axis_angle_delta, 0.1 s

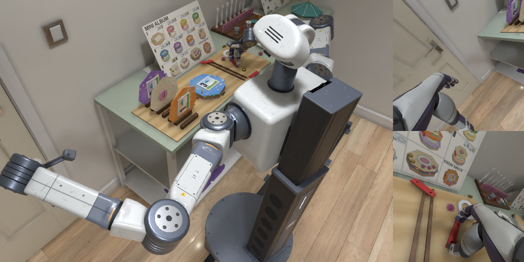R 629 -368 30, 0 0 -100, 96 -28 0, 57, tips 14 10 125, 24 81 125, 7 84 125, -10 41 58, -21 41 53. L 229 703 223, 0 0 -100, -100 0 0, 96, tips 15 12 123, 21 -106 124, 4 -106 125, -13 -107 122, -28 -104 102. Base. Camera -374 631 925, 55 -41 -72, -58 -81 1

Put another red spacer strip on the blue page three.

right position: -0.7 2.4 2.2; rotation: 0.00 0.00 1.00 2.5; gripper: 4.3; thumb: 0.1 1.6 -0.1; index: -0.1 -0.8 -0.1; middle: 0.0 -0.8 -0.1; ring: -0.1 0.1 -0.2; little: 0.0 0.1 -0.2
left position: 0.0 0.0 0.0
base: 0.0 0.0 0.0
